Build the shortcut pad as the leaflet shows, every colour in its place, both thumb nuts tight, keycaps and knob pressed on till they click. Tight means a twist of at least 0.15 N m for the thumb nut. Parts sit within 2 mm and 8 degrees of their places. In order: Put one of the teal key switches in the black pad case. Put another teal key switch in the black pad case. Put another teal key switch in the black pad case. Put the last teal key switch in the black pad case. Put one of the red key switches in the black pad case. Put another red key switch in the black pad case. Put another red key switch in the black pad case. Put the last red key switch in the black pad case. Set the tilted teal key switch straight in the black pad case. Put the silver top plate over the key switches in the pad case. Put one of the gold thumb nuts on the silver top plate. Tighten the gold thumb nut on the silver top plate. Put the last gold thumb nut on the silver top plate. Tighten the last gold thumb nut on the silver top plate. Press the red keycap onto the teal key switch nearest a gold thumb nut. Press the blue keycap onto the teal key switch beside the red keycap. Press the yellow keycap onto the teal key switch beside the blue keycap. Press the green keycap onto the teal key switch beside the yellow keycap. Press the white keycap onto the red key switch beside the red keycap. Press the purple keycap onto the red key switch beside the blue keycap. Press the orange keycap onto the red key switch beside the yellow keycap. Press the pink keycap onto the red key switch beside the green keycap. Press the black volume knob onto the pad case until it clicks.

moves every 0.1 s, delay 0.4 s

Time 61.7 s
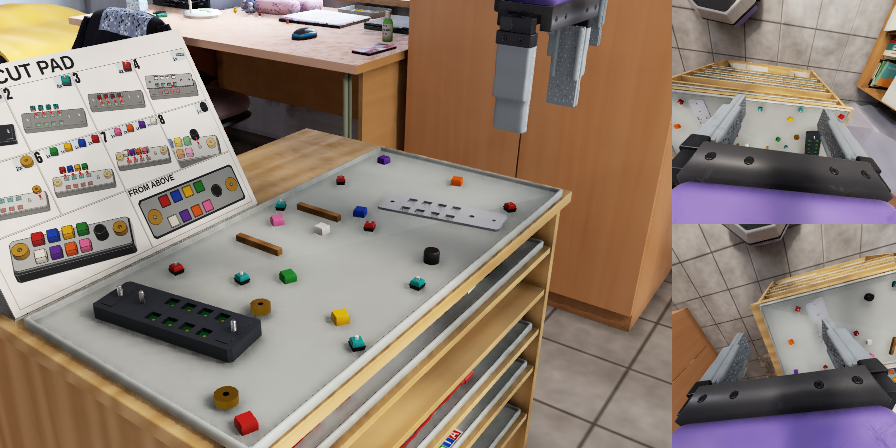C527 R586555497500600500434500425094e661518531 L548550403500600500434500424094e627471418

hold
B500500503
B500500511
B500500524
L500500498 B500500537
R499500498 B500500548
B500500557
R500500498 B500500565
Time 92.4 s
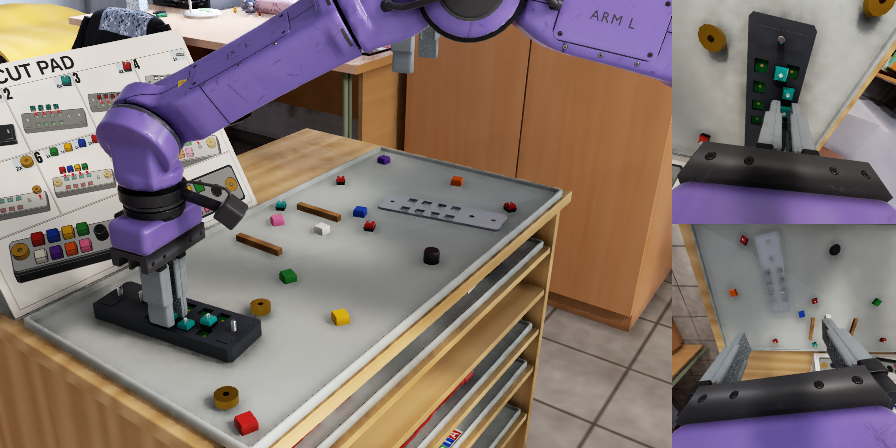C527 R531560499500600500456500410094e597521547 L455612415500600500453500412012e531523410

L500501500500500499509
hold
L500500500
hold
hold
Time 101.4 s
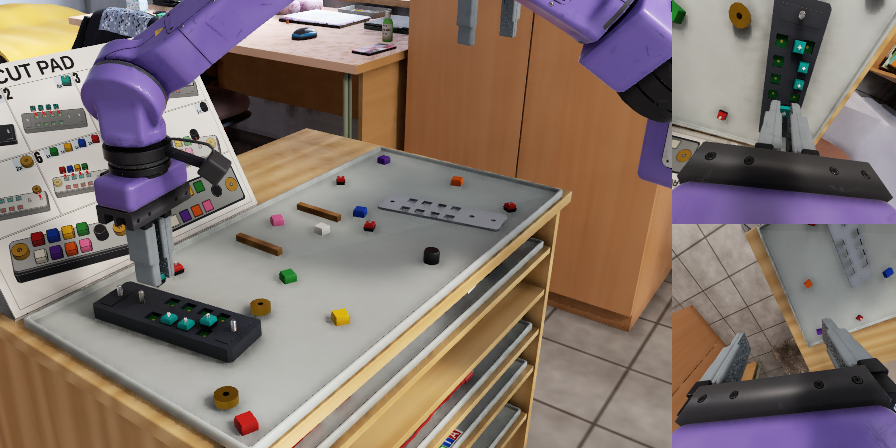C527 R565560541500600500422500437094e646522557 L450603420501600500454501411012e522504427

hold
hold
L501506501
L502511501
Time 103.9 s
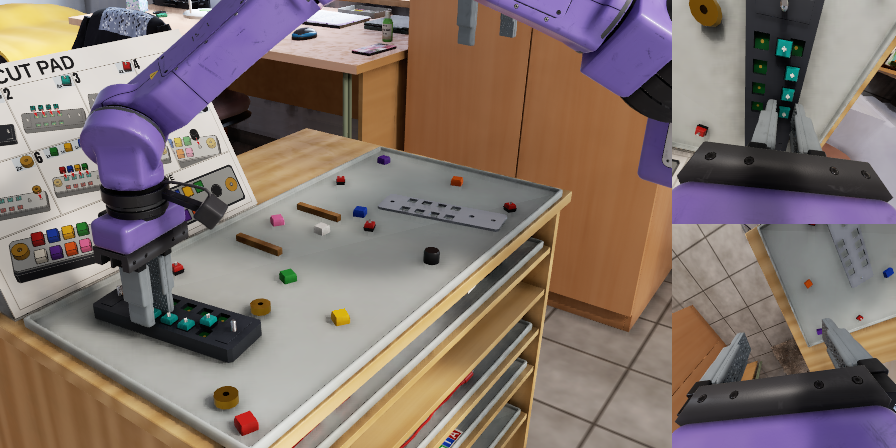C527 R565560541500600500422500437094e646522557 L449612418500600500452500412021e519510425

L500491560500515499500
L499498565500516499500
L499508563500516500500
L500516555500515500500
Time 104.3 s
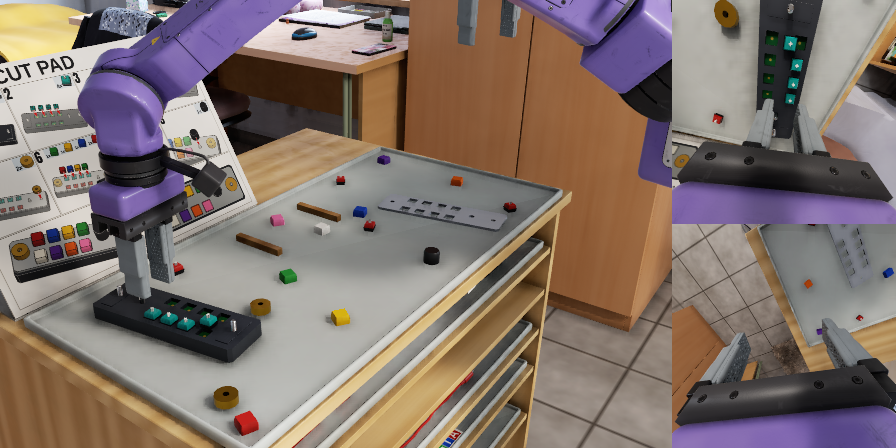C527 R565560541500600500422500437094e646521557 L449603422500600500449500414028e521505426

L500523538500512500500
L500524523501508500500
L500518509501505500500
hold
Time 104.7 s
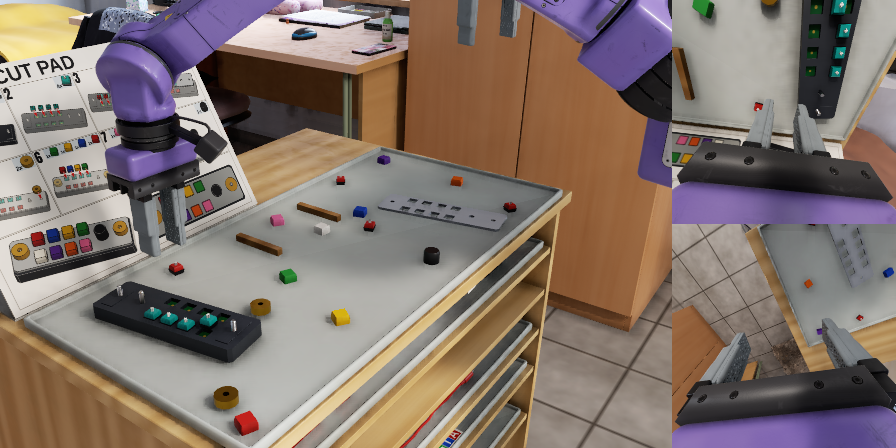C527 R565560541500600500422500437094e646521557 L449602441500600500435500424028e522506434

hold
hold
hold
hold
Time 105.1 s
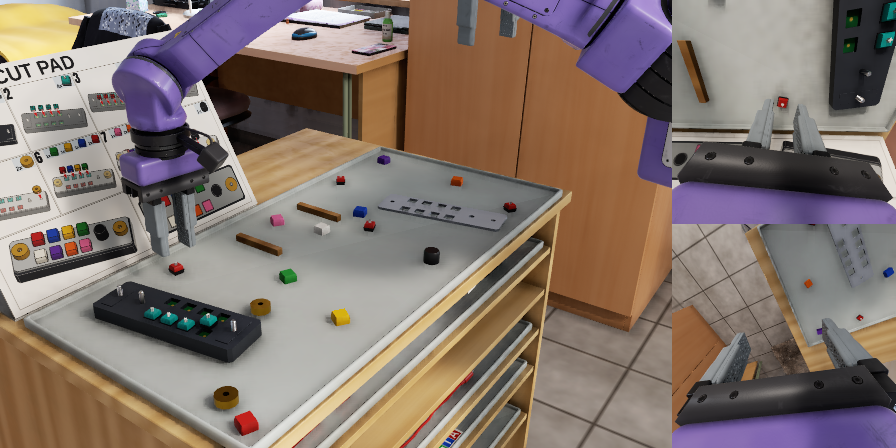C527 R565560541500600500422500437094e646522557 L449609451500600500427500432028e521512439

L499507501500499500500
L499513502
L499518502
L499518502
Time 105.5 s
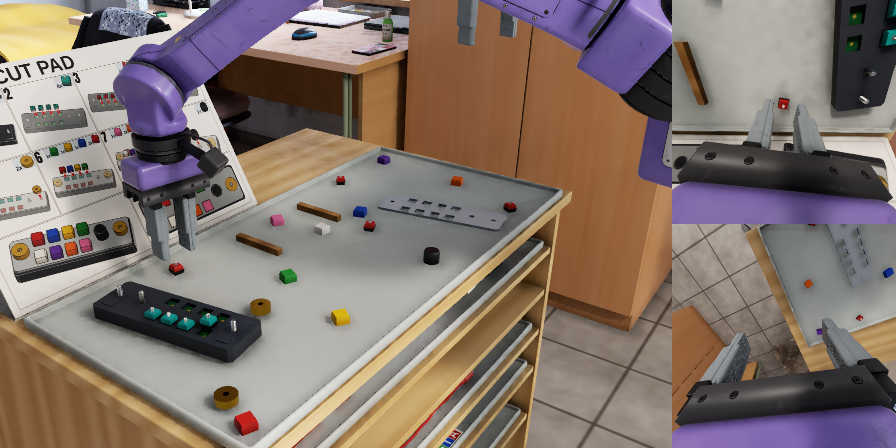C527 R565560541500600500422500437094e646522557 L450610451500600500426500433028e521512438

hold
L500506500
hold
hold
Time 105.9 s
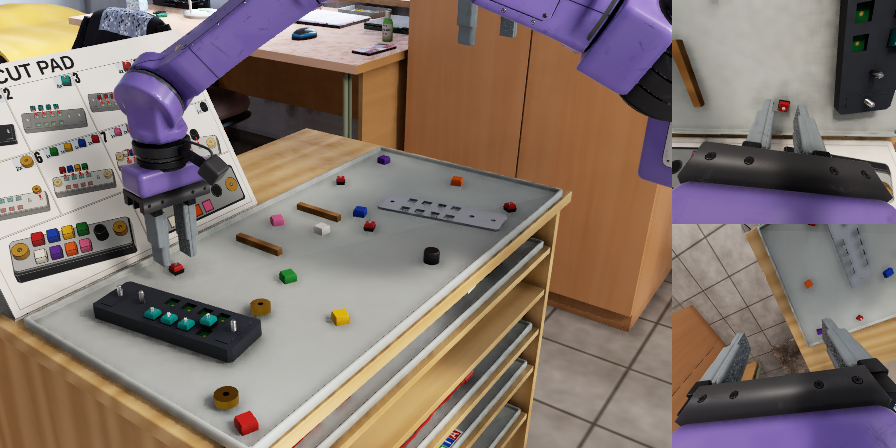C527 R565560541500600500422500437094e646522557 L449613452500600500427500432028e520514439

hold
L500500500500500500472
hold
hold
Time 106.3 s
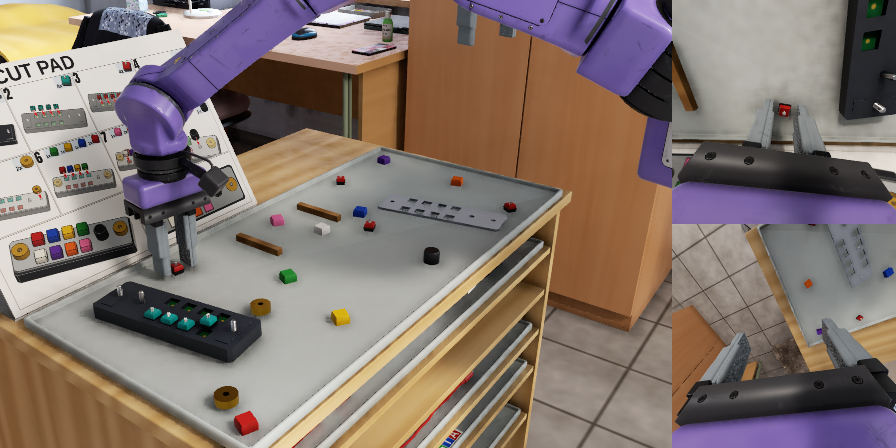C527 R565560541500600500422500437094e646522557 L449616452500600500427500432028e519516439

L501500500
hold
hold
hold
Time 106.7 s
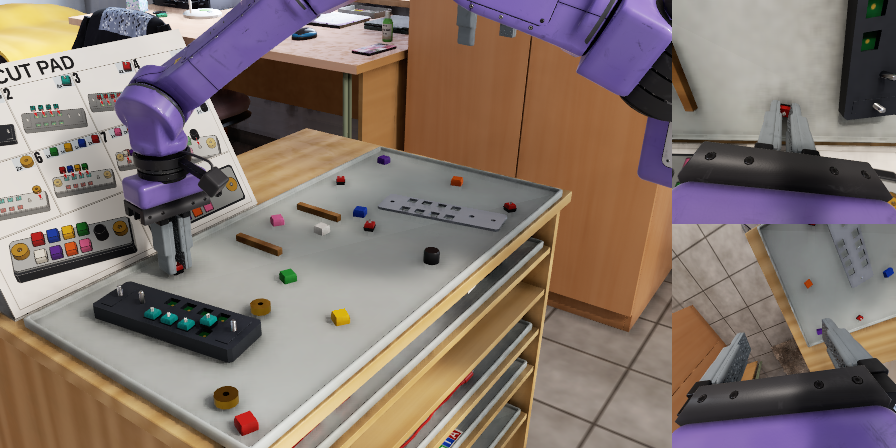C527 R565560541500600500422500437094e646522557 L449616452500600500427500432012e519516439

L500491500
L500482500
L501471498500498500500
L505466493500496500500
L511467483500493500500e514469496
L518472470499491500500e516466492
L525480458499489500500e517465487
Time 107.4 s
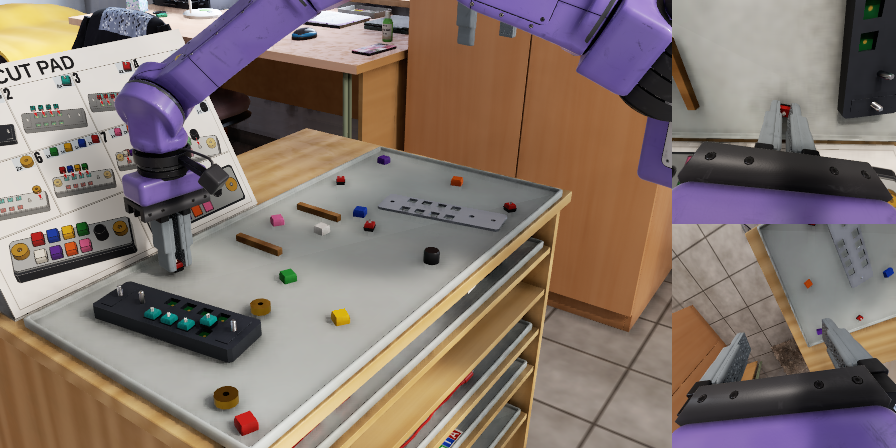C527 R565560541500600500422500437094e646522557 L449614452500600500427500432012e519515439

L530487450500488500500e517467482
L533494446500487499500e516471479
L534500444500487499500
L532505447499487499500
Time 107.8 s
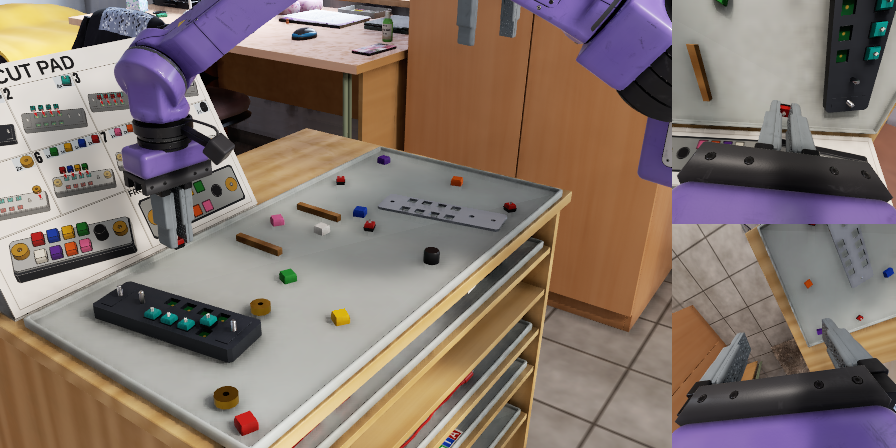C527 R565560541500600500422500437094e646521557 L452604448500600500431500428012e523506437

L529510453499488499500
L521514466500491500500
L514516478500493500500
L507512489
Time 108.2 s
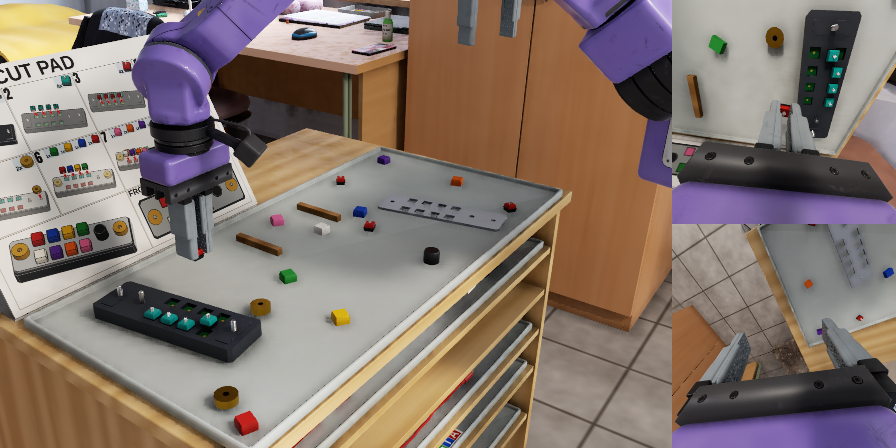C527 R565560541500600500422500437094e646522557 L461601431499600500442500419012e529495431

L503507495
hold
hold
hold
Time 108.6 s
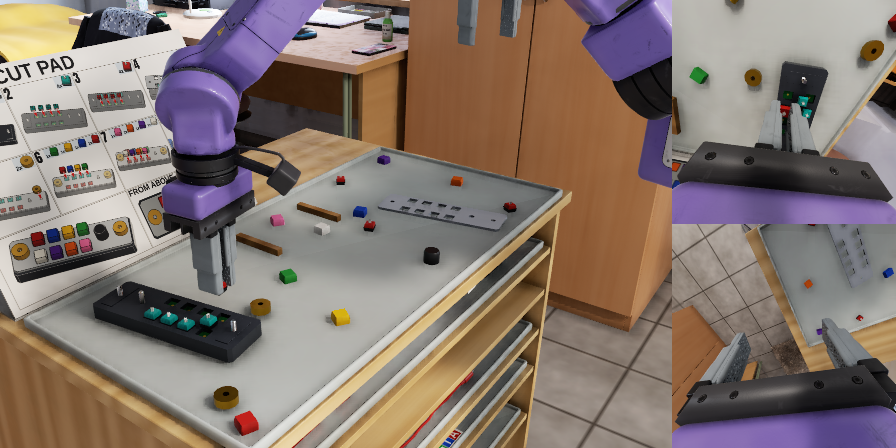C527 R565560541500600500422500437094e646522557 L469604418500600500451500413012e530493426

L500505500
L500511501
L500514501
L500514500
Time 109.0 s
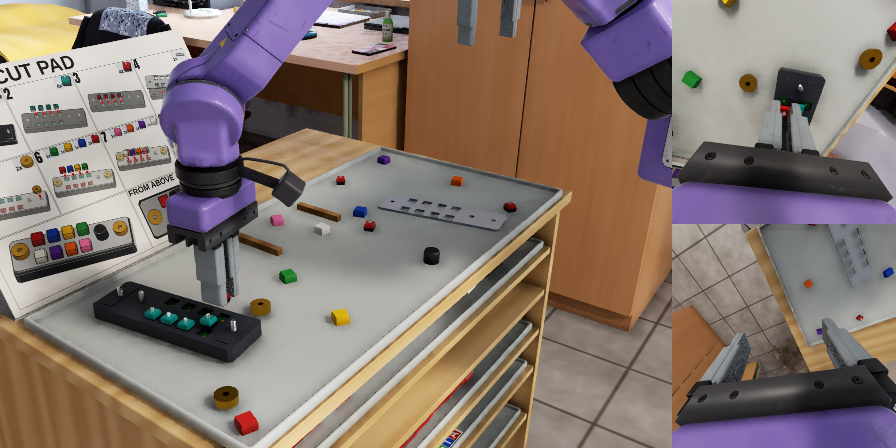C527 R565560541500600500422500437094e646522557 L469606417500600500453500412012e530493425

L499512500
L500510500
L500508500
hold
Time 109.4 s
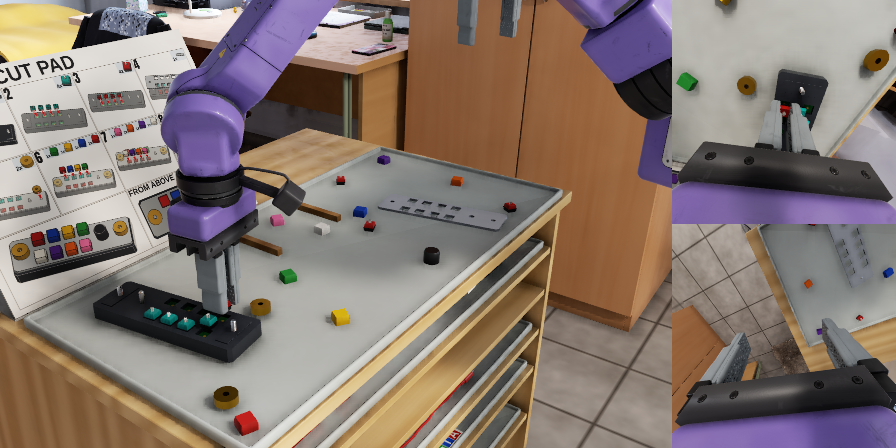C527 R565560541500600500422500437094e646522557 L469609417500600500453500412012e528495425

hold
hold
hold
L500498500
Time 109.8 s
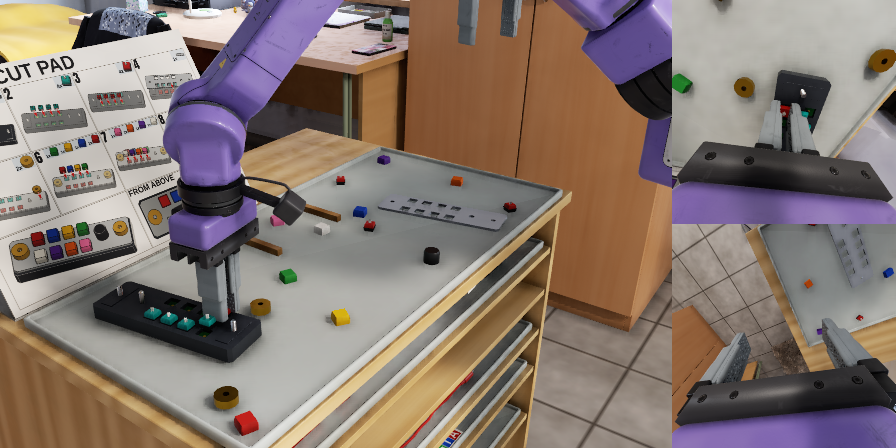C527 R565560541500600500422500437094e646522557 L469611417499600500453499412012e527496425

L500491500
L500485500
L500482500500499500500
L501485500
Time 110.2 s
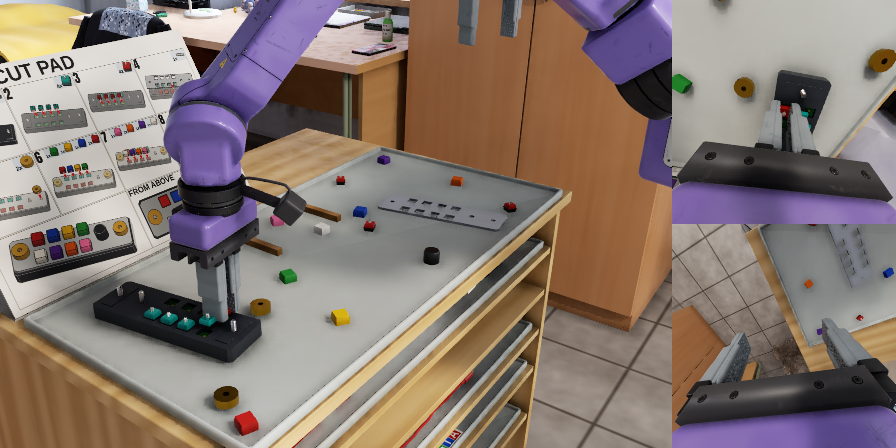C527 R565560541500600500422500437094e646522557 L469611417499600500453499412012e527496425

hold
hold
hold
hold
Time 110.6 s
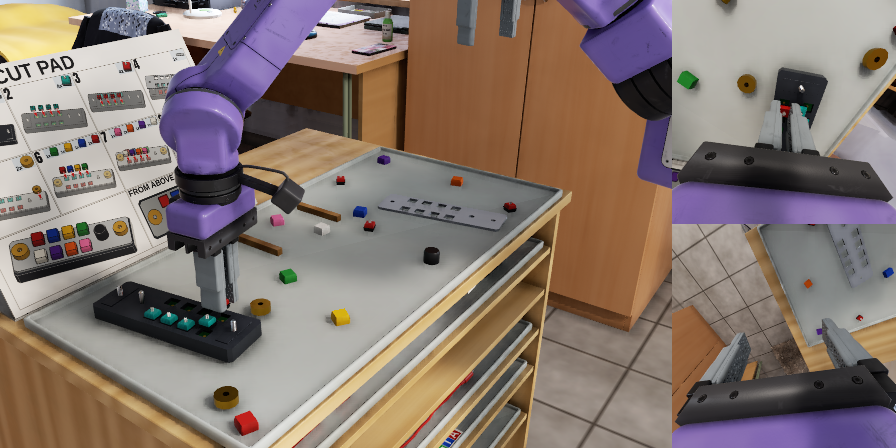C527 R565560541500600500422500437094e646522557 L469607417500600500453500412012e529494425

hold
L500506500
L500512500
L500516500
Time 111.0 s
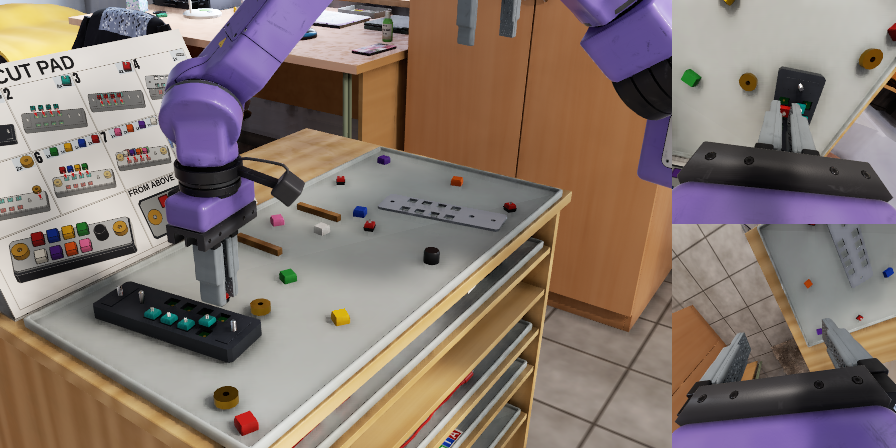C527 R565560541500600500422500437094e646522557 L469606417500600500453500412012e530493425

L500515500
L500512501
L500510501
hold
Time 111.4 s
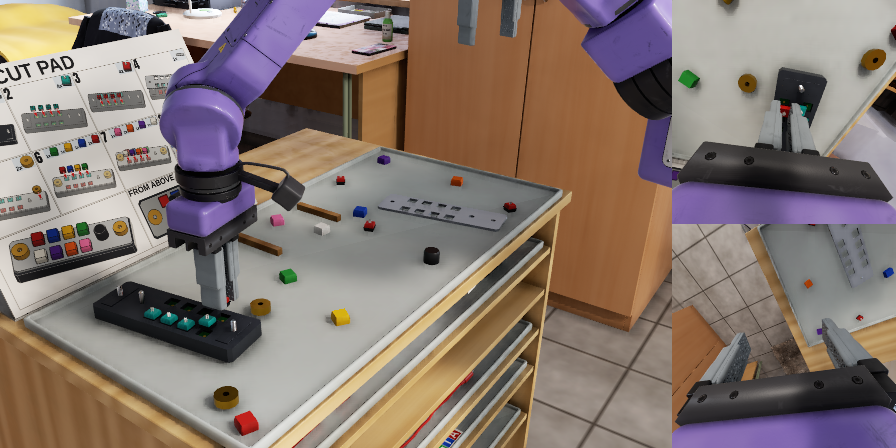C527 R565560541500600500422500437094e646522557 L469608417500600500453500412012e529494425

L500506500
hold
hold
hold
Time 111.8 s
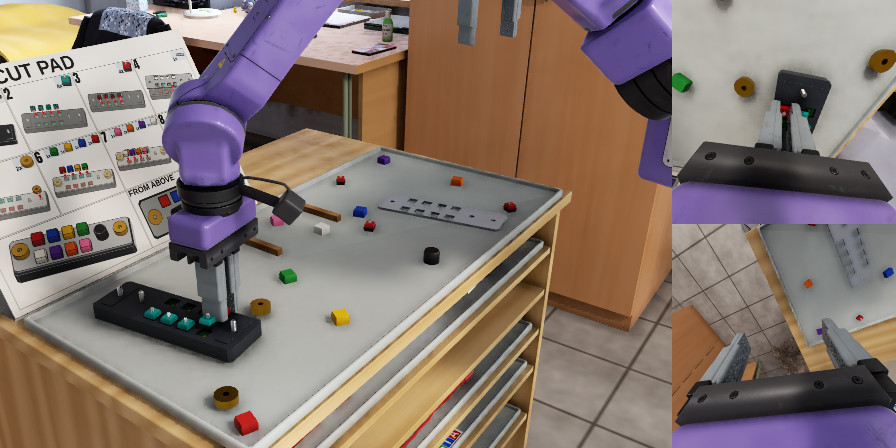C527 R565560541500600500422500437094e646521557 L469612417499600500453499412012e527496425

L499503500500500499515
L499503500500500499509
hold
hold
hold
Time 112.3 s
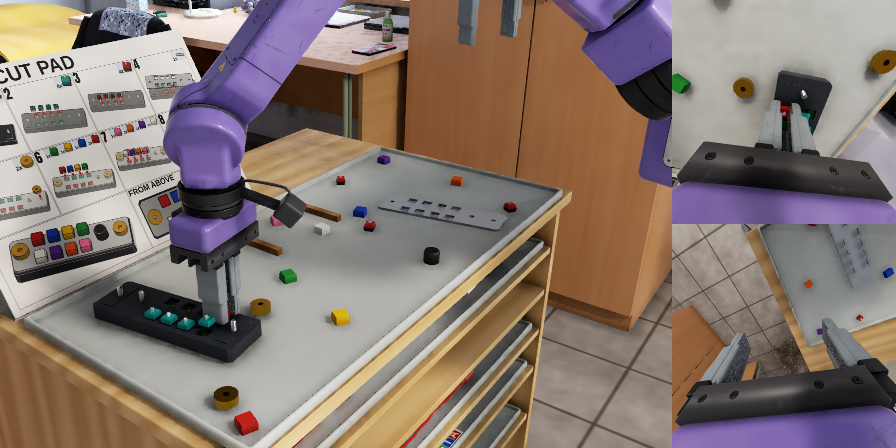C527 R565560541500600500422500437094e646522557 L469612417499600500453499412012e527497425

hold
hold
hold
L500491500
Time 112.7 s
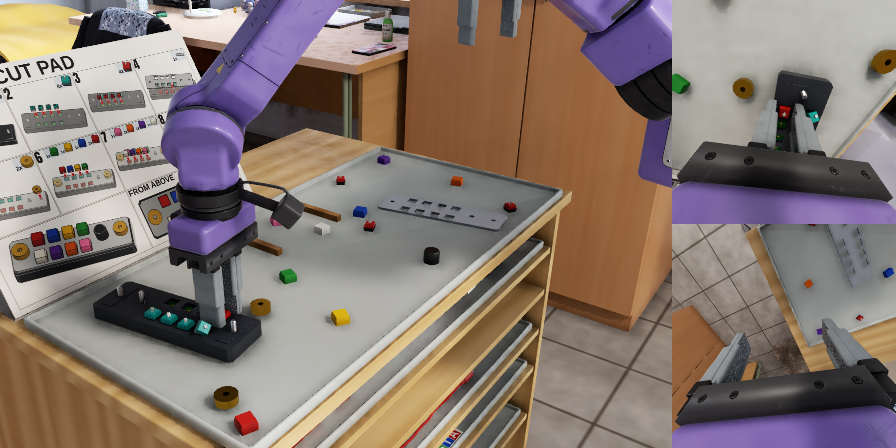C527 R565560541500600500422500437094e646522557 L469613417500600500453500412021e526497425

L500482501
L503473504
L508470510500499500500
L517473523500498500500
L525478536500497500507
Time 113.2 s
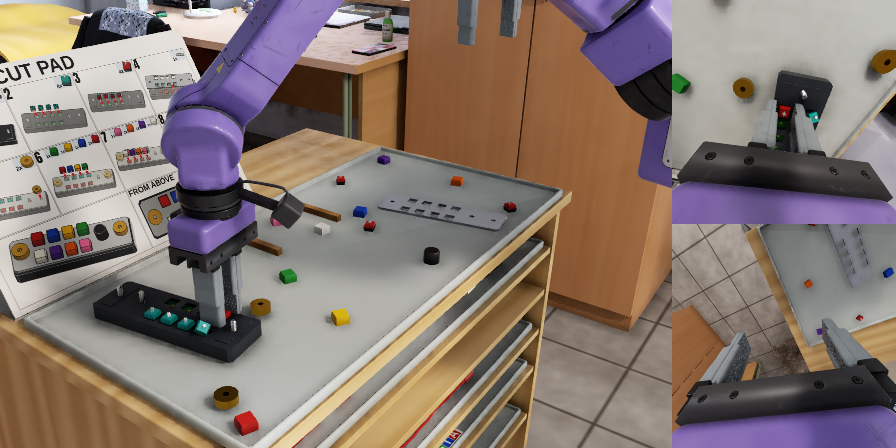C527 R565560541500600500422500437094e646522557 L469612417500600500453500412021e526497425

L533485548500496500500e529479532
L537490555500496500500
L540494558500496500500
L541496559500496499500
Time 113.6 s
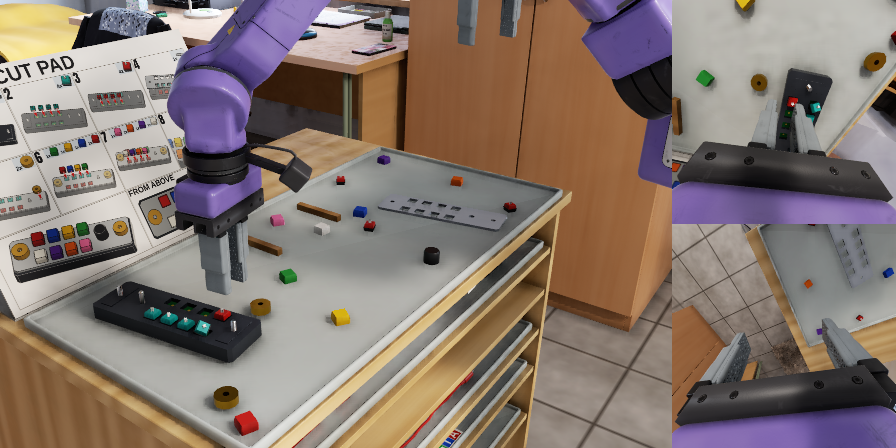C527 R565560541500600500422500437094e646522557 L472603421500600500454500411022e532491427

L541498558500496499500
L541500558501495499500
L541502559501495500500
L541503559501495500500
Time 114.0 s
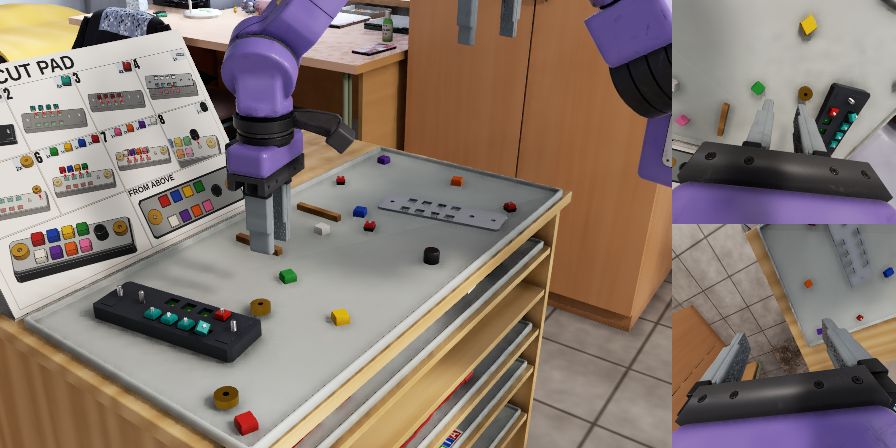C527 R565560541500600500422500437094e646521557 L484599439499600500458499409028e541485437

L541505559500496500500
L540509558500496499500e529505532
L538515554500496499500
L533520548501496499500
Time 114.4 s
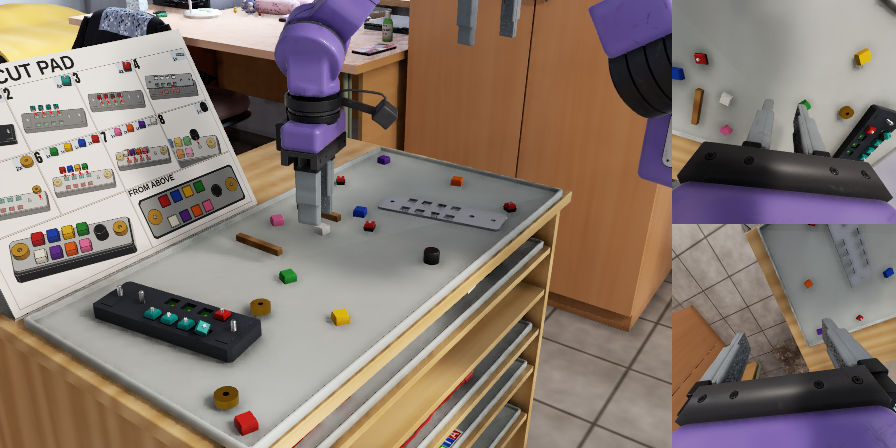C527 R565560541500600500422500437094e646521557 L497599457499600500463500407028e552482447

L524523535501497499500
L515523521
L507517510
hold
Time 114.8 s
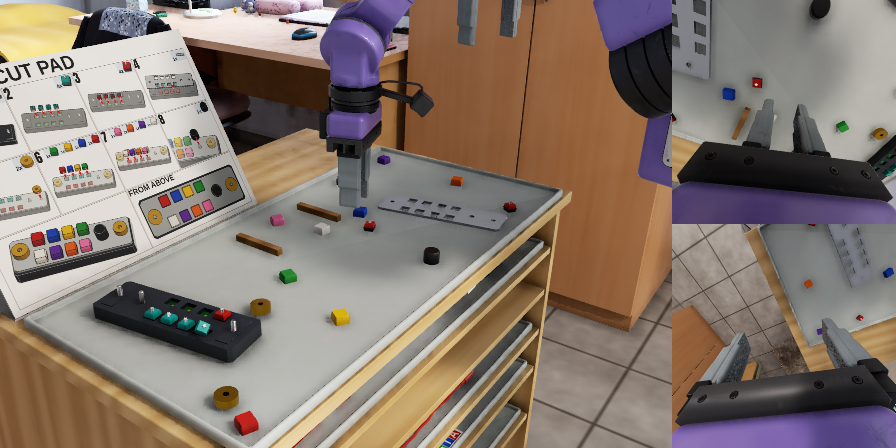C527 R565560541500600500422500437094e646521557 L510603475499600499468499405028e561483457

hold
L500501500
hold
hold
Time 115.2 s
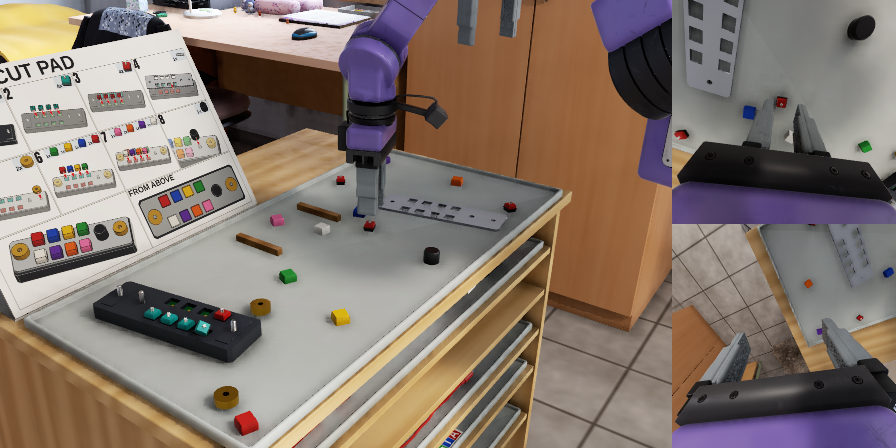C527 R565560541500600500422500437094e646521557 L515609482500600500470500405028e562487463

L499507501500499500500
L499513502
L499518502
L499517501
L500512500
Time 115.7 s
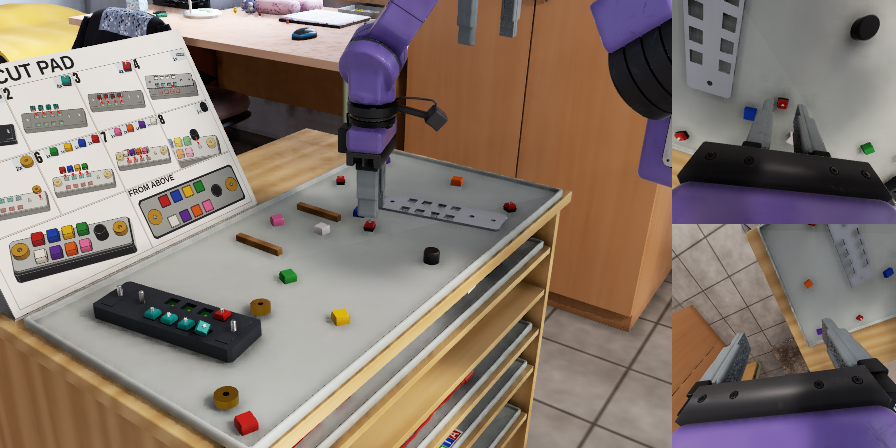C527 R565560541500600500422500437094e646521557 L515610482500600500470500405028e562488463

hold
hold
hold
L500500500500500500472
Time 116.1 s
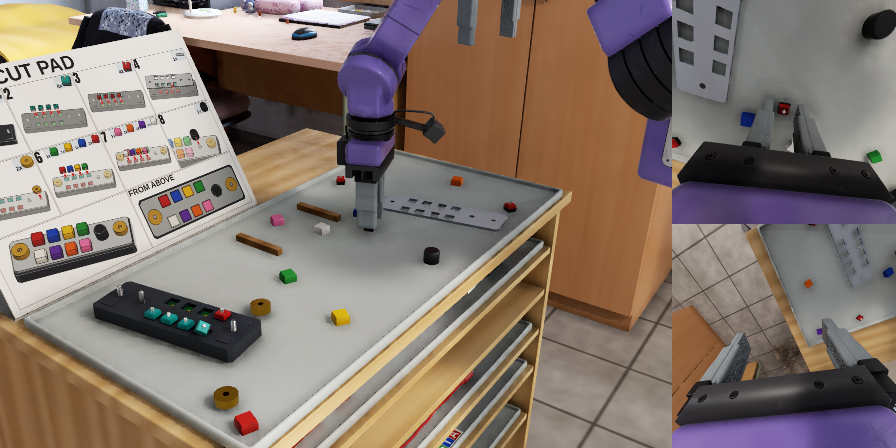C527 R565560541500600500422500437094e646521557 L515615483500600500470500404028e559490465

hold
hold
hold
hold
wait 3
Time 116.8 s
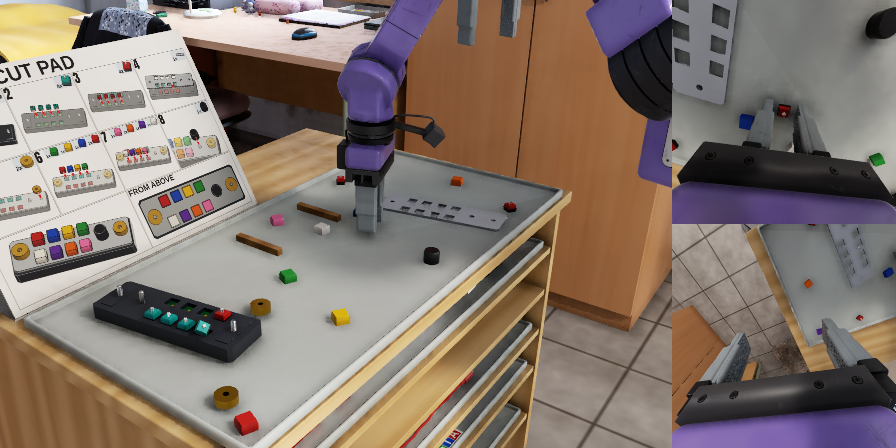C527 R565560541500600500422500437094e646521557 L515616483500600500470500404028e558491466

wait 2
L500490499
L498479497500501500500
L491467488500502500500
L482461476500503500500
L471465462500504500500e497482475
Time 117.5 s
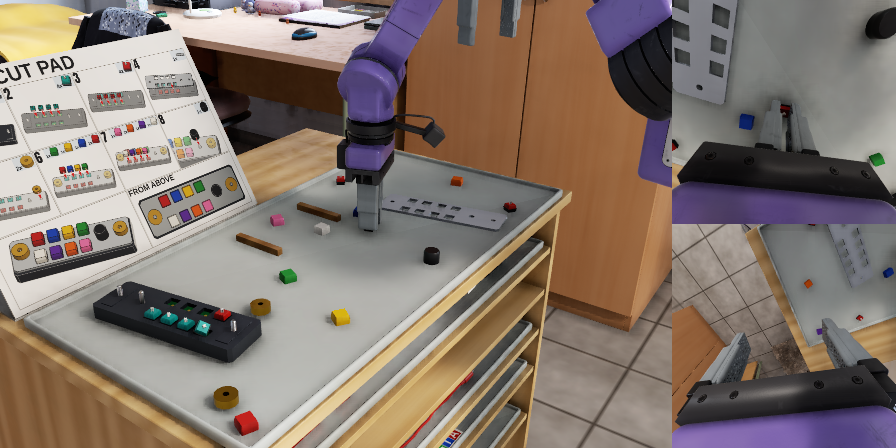C527 R565560541500600500422500437094e646521557 L515616483500600500470500404012e558491465

L462472452500504500500
L457482445499504500500
L455489442499504500500
L454494441499504500500
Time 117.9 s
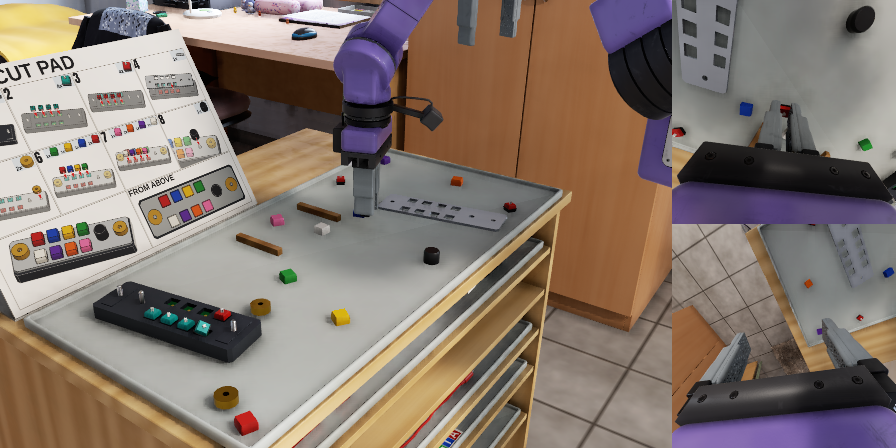C527 R565560541500600500422500437094e646521557 L512607480500600500469500405012e561486461

L454497440500505500500
L454499439500505501500
L454501439499505501500
L454502440499504501500
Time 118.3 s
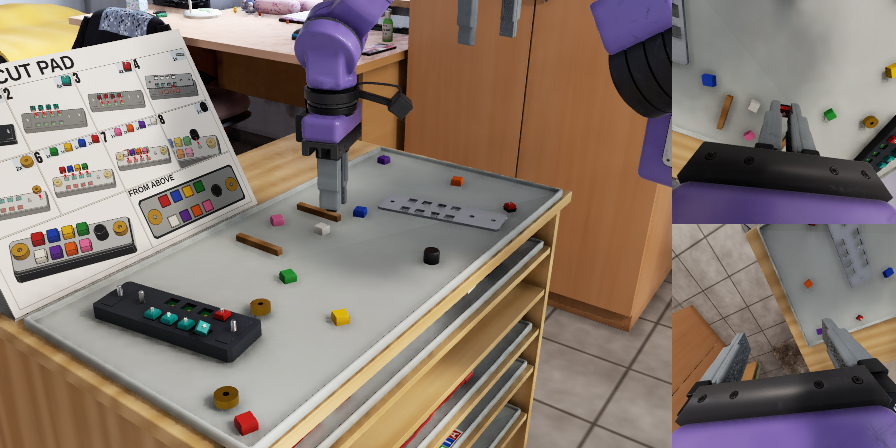C527 R565560541500600500422500437094e646521557 L499600464500600500464500407012e555483452

L454504441499504501500
L455508443500504501500e468522471
L459512447499504501500e469525473
L468516459500503501500e474524479
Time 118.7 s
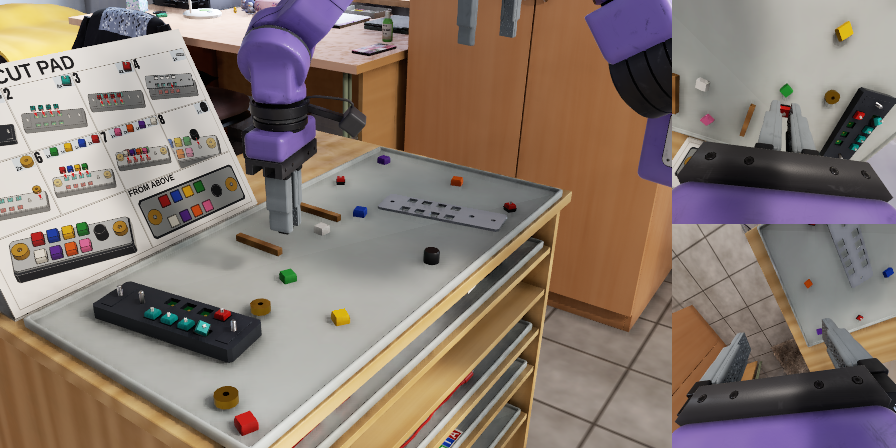C527 R565560541500600500422500437094e646521557 L484599445501600501459501409012e543485441

L479518473e480520485
L489514486500501501500e488513492
hold
hold
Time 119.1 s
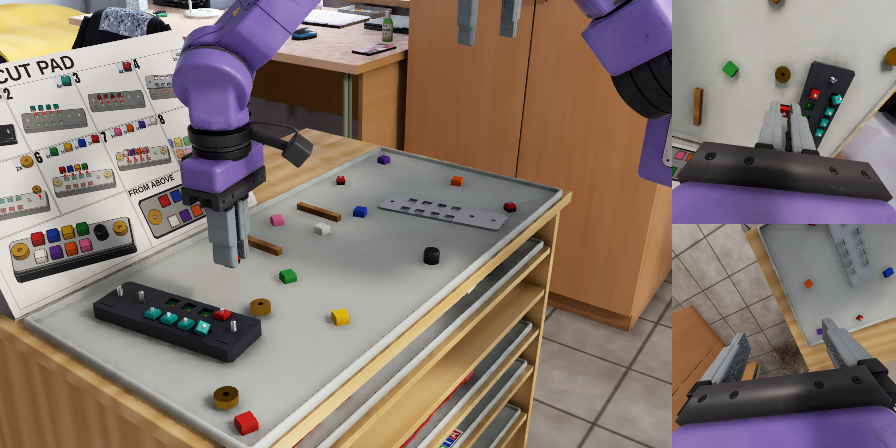C527 R565560541500600500422500437094e646522557 L470601427500600500455501411012e532491431

hold
hold
L500506500
L501511500500501500500
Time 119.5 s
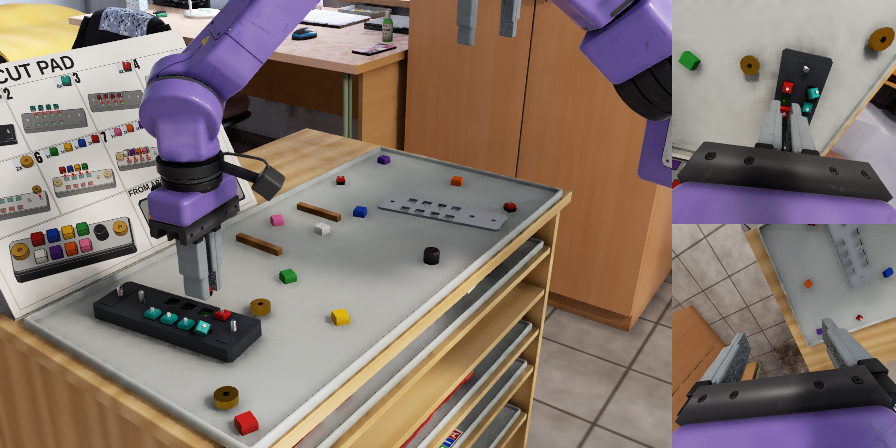C527 R565560541500600500422500437094e646522557 L464606420500600500454500411012e527496427

L501514500
L500513500
L500512500
L500510500
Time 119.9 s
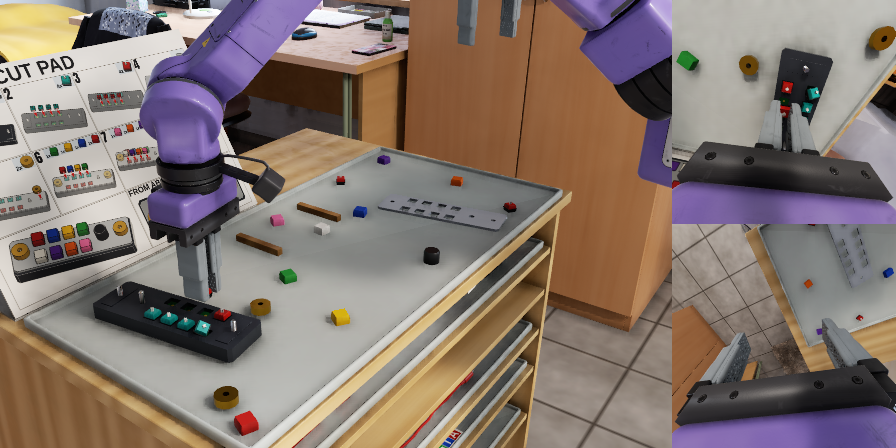C527 R565560541500600500422500437094e646522557 L464607420500600500454500411012e527496427

L500507500
hold
hold
hold
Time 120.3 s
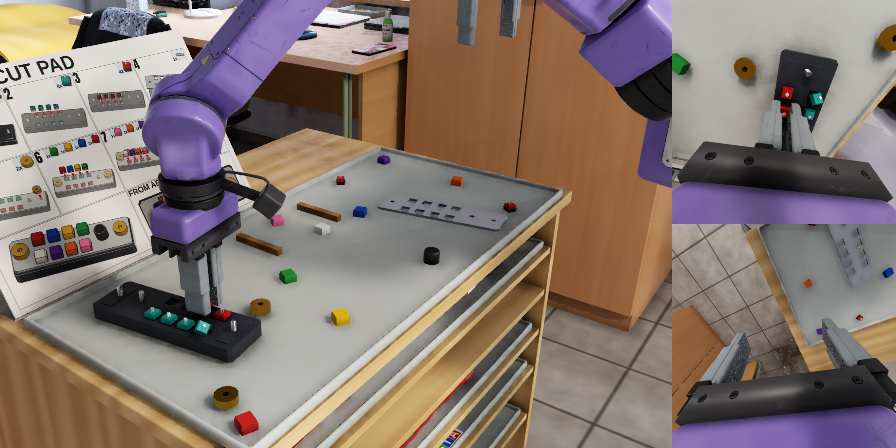C527 R565560541500600500422500437094e646522557 L464611420500600500453500412012e525499427

L500502500500500500515
L500501500500500500509
hold
L500500500
hold
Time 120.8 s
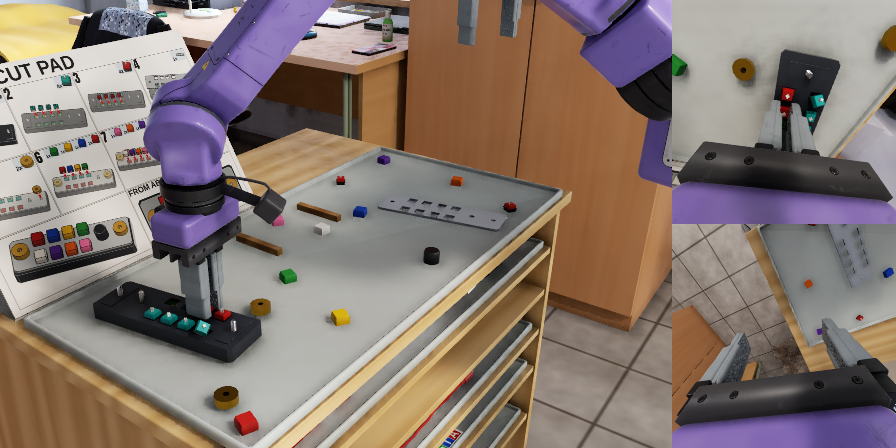C527 R565560541500600500422500437094e646522557 L464612420500600500453500412012e525500427

hold
L500490500
L501480501
L502471505500499500500
L506469513500498500507
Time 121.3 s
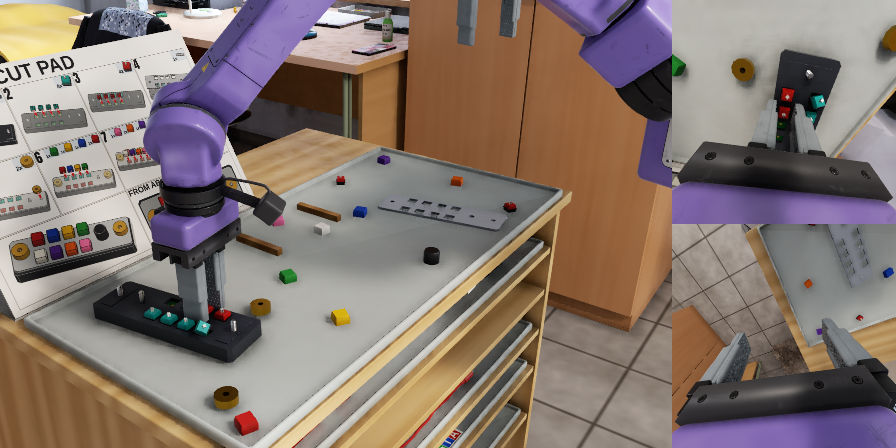C527 R565560541500600500422500437094e646522557 L464613420500600500453500412021e525500427

L511472528500496499500
L515477543500494499500
L520484556500493499500
L523488563500492500500
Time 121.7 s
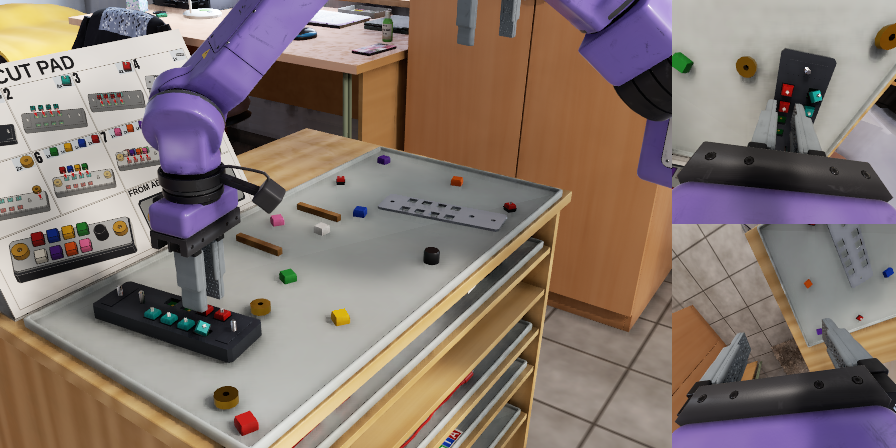C527 R565560541500600500422500437094e646522557 L464608420499600500453500412021e527497427

L525493566500492500500
L526495567500492500500
L525498567500492500500
L525499567500492499500
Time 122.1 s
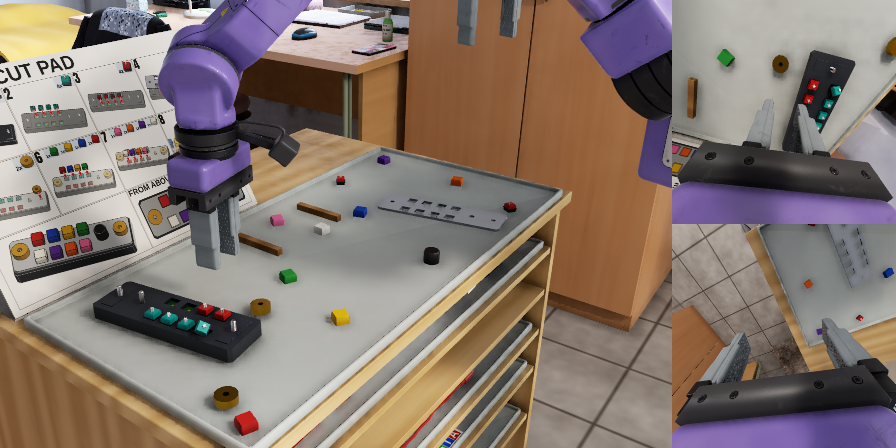C527 R565560541500600500422500437094e646521557 L468600431500600500458500409028e533491434

L525500567500492499500e523504537
L525500568500492499500e523506536
L525500568500493500500e523508535
L525500568501493500500e522509532
